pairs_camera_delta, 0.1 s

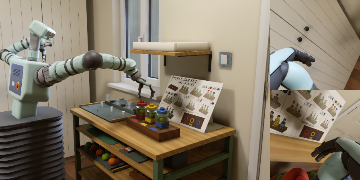R 62 37 1584, 0 98 19, 99 2 -14, 54, tips 13 5 105, 20 72 105, 5 71 105. L -724 -236 2160, 1 98 19, 26 18 -95, 81, tips 13 10 103, 18 -89 104, 3 -90 105. Base. Camera 525, -1 -98 -19

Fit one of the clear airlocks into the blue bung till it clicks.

R: position x=-19 y=+3 z=+56 rotation rx=-0.1 ry=-4.4 rz=-0.8 grip=-4 thumb thumb_x=+0 thumb_y=+4 thumb_z=+0 index index_x=+0 index_y=-1 index_z=+0 middle middle_x=+1 middle_y=+0 middle_z=+0 | L: position x=+0 y=+0 z=+0 | base forward=+0 left=+0 turn_left=+0.0
